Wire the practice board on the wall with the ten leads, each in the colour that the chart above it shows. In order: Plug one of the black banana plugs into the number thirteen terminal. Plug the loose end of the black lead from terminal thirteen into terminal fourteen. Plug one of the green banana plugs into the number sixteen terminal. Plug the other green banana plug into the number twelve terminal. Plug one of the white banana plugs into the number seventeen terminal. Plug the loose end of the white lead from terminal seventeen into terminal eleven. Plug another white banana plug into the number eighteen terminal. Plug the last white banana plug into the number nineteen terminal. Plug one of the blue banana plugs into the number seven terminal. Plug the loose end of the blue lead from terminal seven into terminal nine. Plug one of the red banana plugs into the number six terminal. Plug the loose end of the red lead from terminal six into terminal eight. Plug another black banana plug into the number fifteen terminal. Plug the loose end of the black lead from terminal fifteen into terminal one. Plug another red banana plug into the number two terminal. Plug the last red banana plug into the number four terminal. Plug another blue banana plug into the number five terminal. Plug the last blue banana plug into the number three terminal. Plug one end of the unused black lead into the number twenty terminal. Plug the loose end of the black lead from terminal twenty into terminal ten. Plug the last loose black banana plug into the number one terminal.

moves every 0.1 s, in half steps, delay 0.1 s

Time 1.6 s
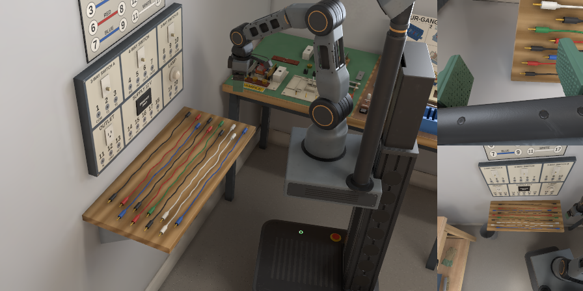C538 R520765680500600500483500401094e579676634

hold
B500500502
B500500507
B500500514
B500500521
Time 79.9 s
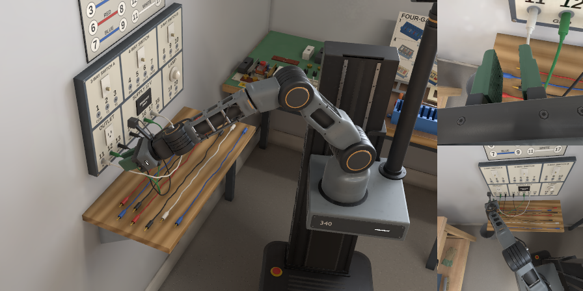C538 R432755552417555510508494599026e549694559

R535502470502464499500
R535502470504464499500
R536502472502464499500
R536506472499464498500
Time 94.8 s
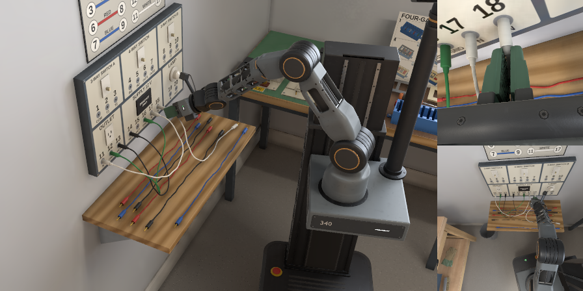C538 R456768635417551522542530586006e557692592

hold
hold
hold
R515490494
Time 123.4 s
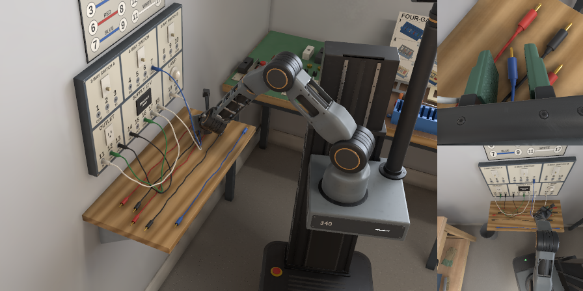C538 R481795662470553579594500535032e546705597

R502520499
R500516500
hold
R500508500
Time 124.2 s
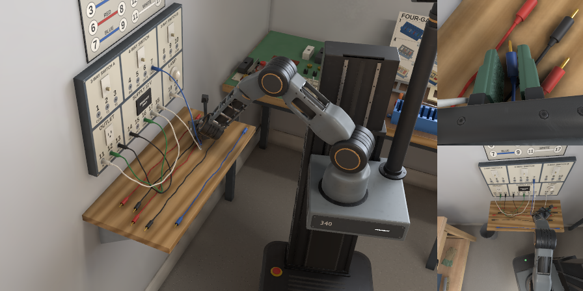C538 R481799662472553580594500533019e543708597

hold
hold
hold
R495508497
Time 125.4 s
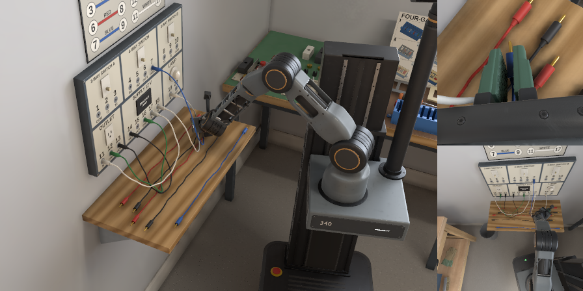C538 R484793660471554579594500534011e546704596

R572440458484484496500
R575450447482480496500
R566450437483476498500
R552444432484474500500
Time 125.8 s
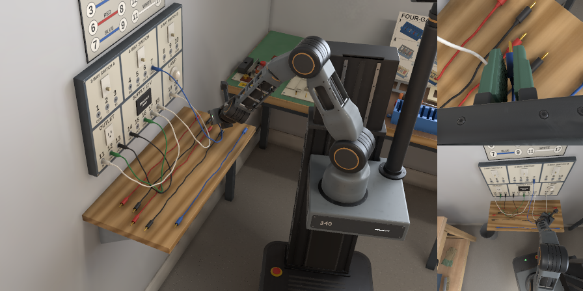C538 R499781650462563568588503547011e563687590

R532426448489476507500
R511406472495478514500
R497396490498480517500
R490394503502482516500
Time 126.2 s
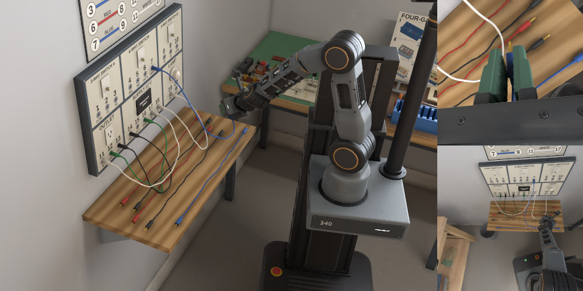C538 R505763640447563556578512561011e583676580

R486392510504482515500
R483392513506480515500
R479394514508480512500
R471398516507480511500
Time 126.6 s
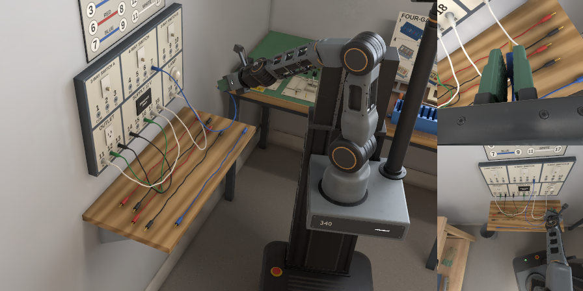C538 R502740642433555550567517572011e595674573

R455408525508480506500
R440420533507480502500
R424442539506478498500
R415462539505476497500
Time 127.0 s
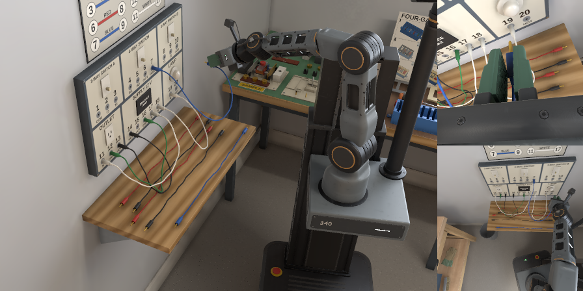C538 R491721648424550541554515583011e594674575

R411486539505478495500
R414504536502482493500
R429512529501490496500
R450514522
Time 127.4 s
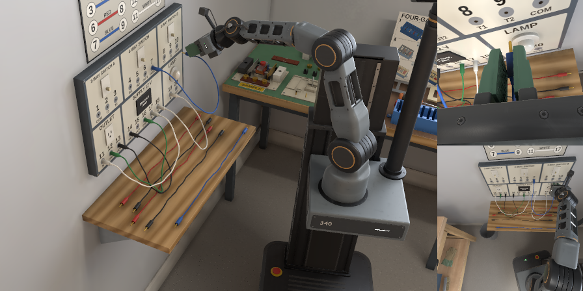C538 R473718657421553531542511590011e579679587

R473508509
hold
hold
hold
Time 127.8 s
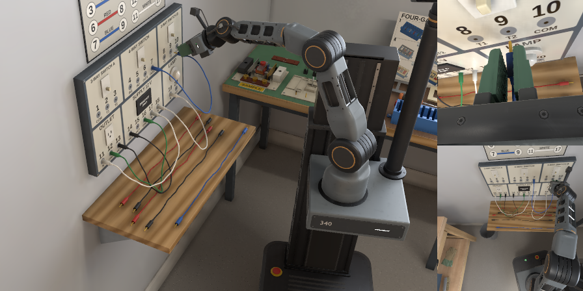C538 R468720659421553530542510590011e573683591

hold
hold
R495500503500496500500
R488500508501494502500
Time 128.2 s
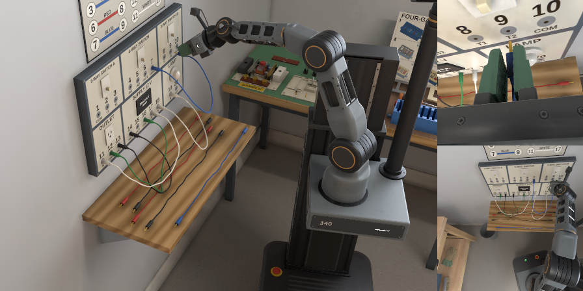C538 R468720659421553530541510590011e573682591

R486500508
R488498503
R488498503
R487500506
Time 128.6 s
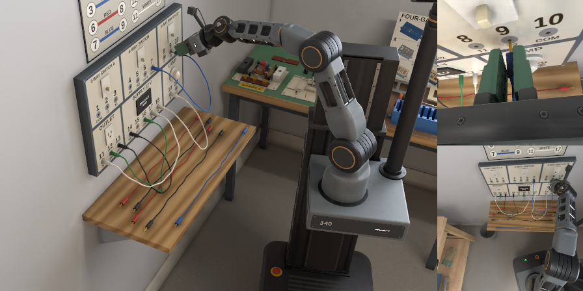C538 R465720660420552529539511591011e571684593

R491500505
hold
hold
R489502505
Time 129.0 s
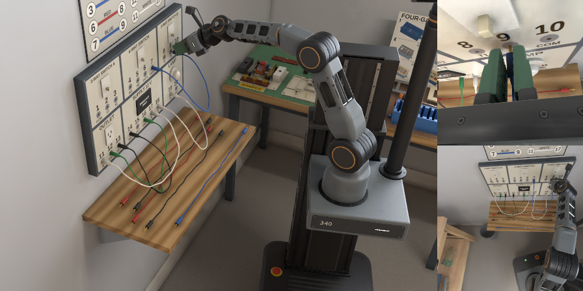C538 R464720661420553528539511591011e569685594

R482502509
R480502510502500501500
R480504510503500503500
R480504510
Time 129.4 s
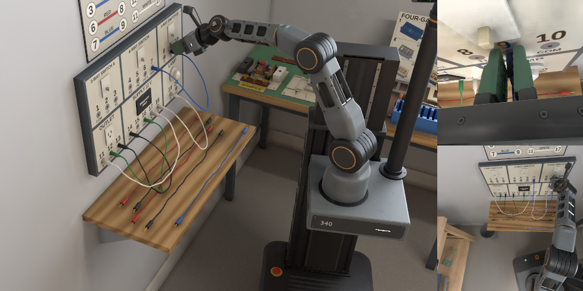C538 R461720662420552528539510592011e568686595

R482504509
R480504512
R478504512
hold
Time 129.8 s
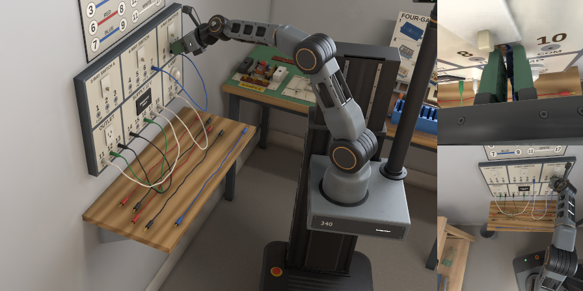C538 R461720662420553528539510592011e567687596

hold
R488502508
R495502503502502501500
R500500500
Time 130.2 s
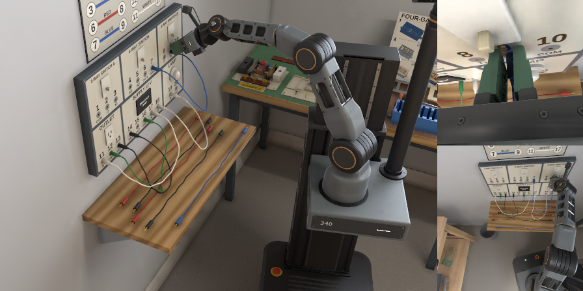C538 R461720662420553528539510591011e567687596

R504500499
hold
hold
R504500499498500499510
R504500499498500499507
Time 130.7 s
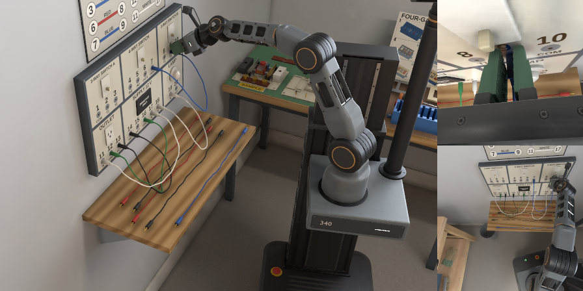C538 R461720662420552529540510591011e568686595

hold
hold
hold
hold
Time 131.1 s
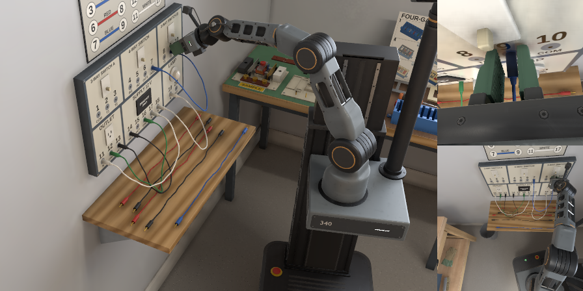C538 R462720662420553529540511591019e568686595

R506498498
R525490487
R551480474500498500506
R569472455502496501500
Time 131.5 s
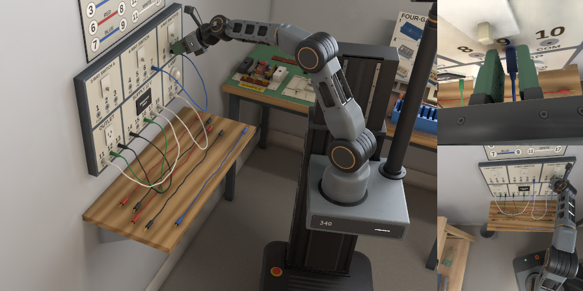C538 R464719661420553529540511591018e570685594

R573474439502494501528
R561482417502490499500
R544488403502484499500
R530494395502478501500
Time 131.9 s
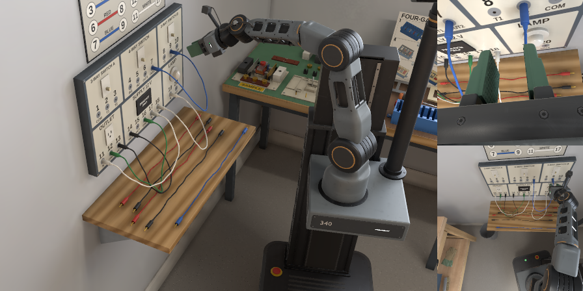C538 R479714648418552526535509593035e585677582

R523500392502476501500
R520502389503476503500
R517500388503474503500
R509504388503472503500
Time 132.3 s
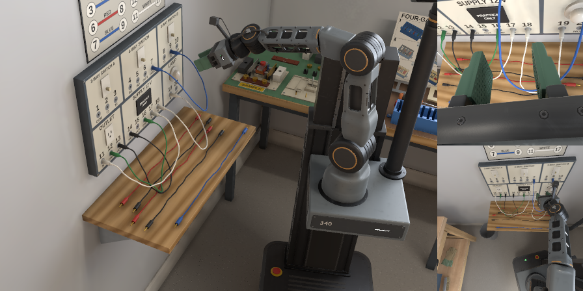C538 R484713625414550514520507598046e597674572

R499508388503472503500
R485516390503470503500
R471520392501468502500
R456528398500468500500
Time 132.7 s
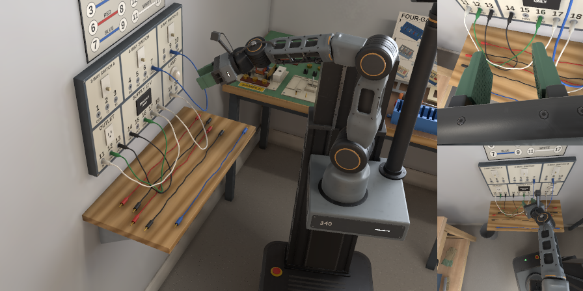C538 R484715601412547497499504600046e604674568

R447532404500470500500
R442532408502470501500
R441532410503472503500
R441534410501474504500
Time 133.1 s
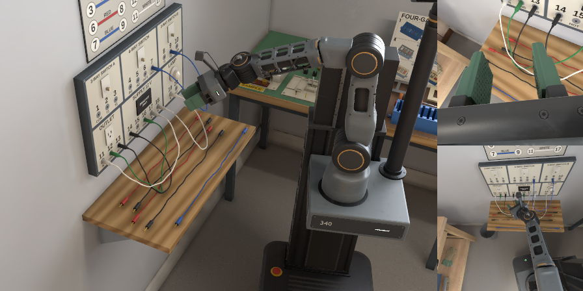C538 R474721580414547479477503597046e595674571

R441534410501474504500
R439532411501476504500
R439532413502478506500
R440538415502480508500
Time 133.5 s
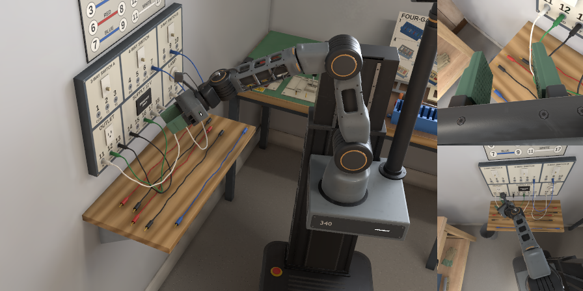C538 R460729561419546464460501592046e580677571

R439544419503482505500
R441558433503484503500
R445574449503488503500
R451588472502494499500
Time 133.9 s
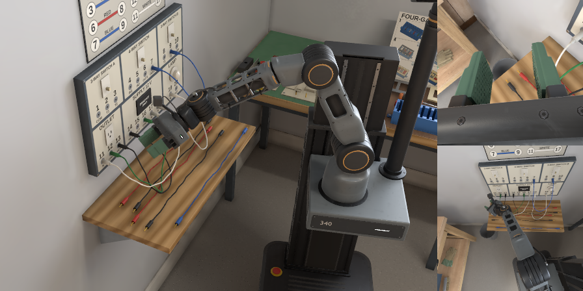C538 R447739544423544454448497585046e564683568

R457598493503498497500
R463602508503500497500
R465602518503502497500
R466598528504504499500
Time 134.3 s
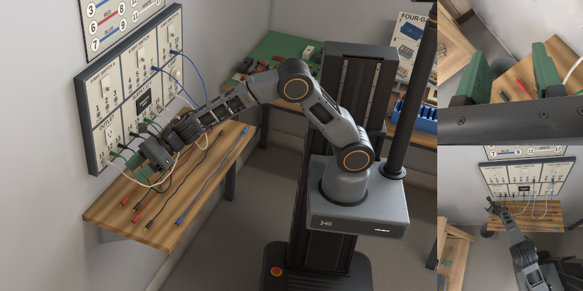C538 R438759542425546453446496584046e549694567

R465594538504506501500
R466582551504506501500
R468570556502506499500
R474552550
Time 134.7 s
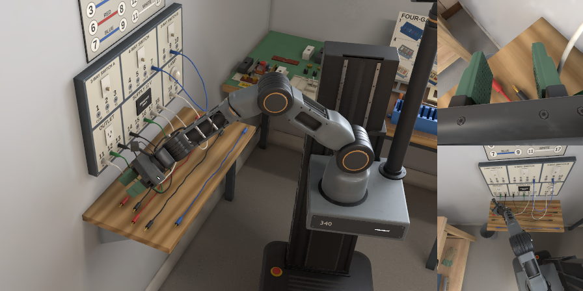C538 R430780550423548458449494585046e537707570

R481538538
R491518521
R498506507
hold
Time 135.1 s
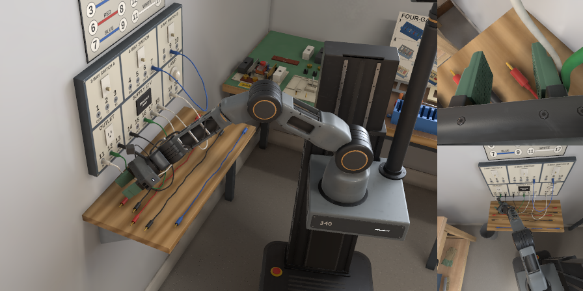C538 R426788558423549459450494586046e533714574

hold
R498528507500500500483
R497554513501502502500
R497554511
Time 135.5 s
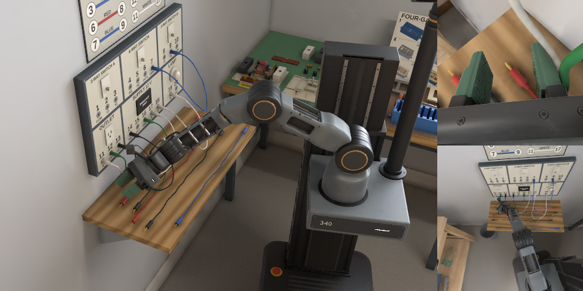C538 R426790559423548459450493586046e532716574

R499534504
R500522500
R500516500
R502510499
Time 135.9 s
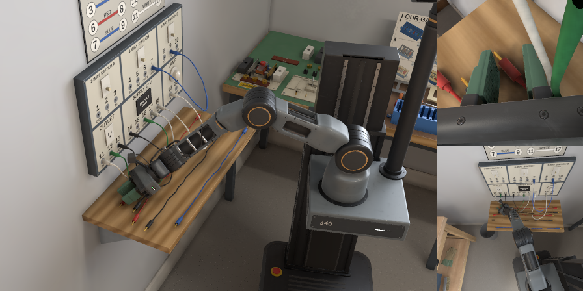C538 R425799560422548460451493587029e529721575

hold
hold
R500504500499500498471
hold
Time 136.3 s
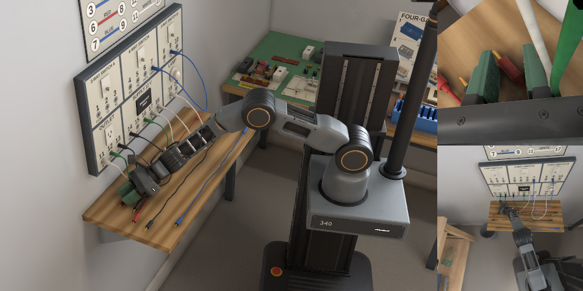C538 R425800560422548460451493587029e529722575

hold
hold
hold
hold
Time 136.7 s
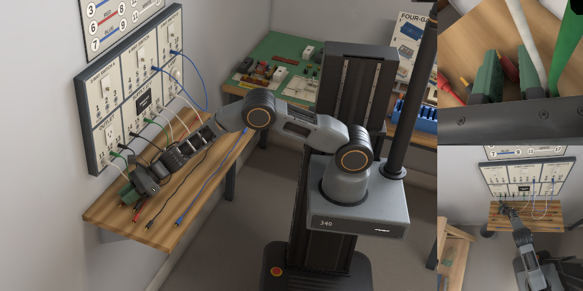C538 R425800560422548460451493587016e529722575

hold
hold
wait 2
R511478495
R524452489502500499500
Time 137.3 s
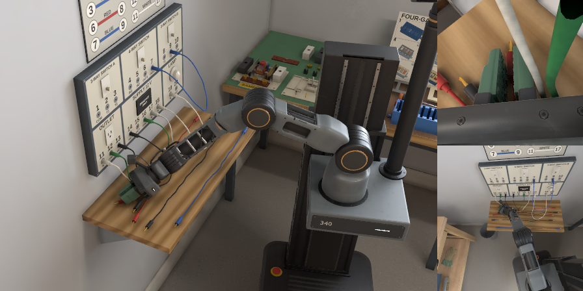C538 R426800560422548460451493587011e529722575

R546434479503502497500
R565432472504506491500
R583440469505506486500
R594452471507506486500
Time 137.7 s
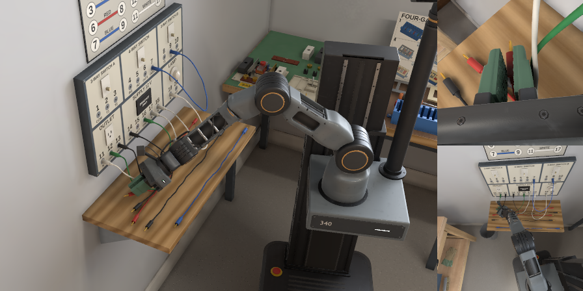C538 R437786555423552463453493588011e537707572

R599462482507508486500
R602464493507510486500
R597460515507514488500
R587456537508520490500
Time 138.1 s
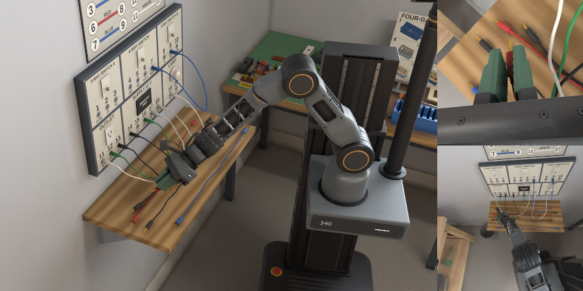C538 R459777553427561471459493591011e554690568

R569454562507524494500
R553450581506528498500
R539444589504530501500
R530436587505532505500
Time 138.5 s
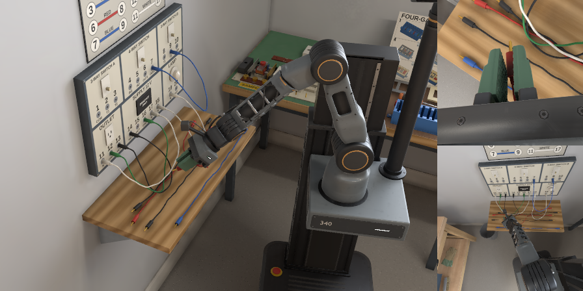C538 R473766567425565488476490597011e572679570

R522426583506532507500
R516416576505530509500
R510408568506526513500
R504402561504524515500
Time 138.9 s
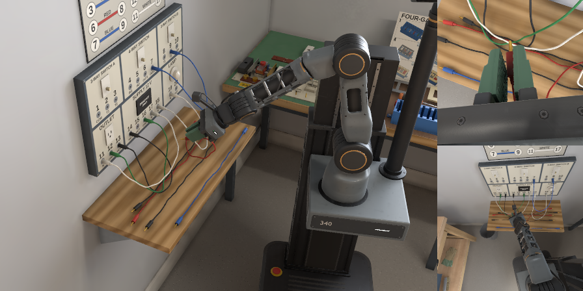C538 R478750584420560507499487599011e587675571

R497400559504524515500
R488400557502524514500
R470410558501522512500
R450420561501520510500
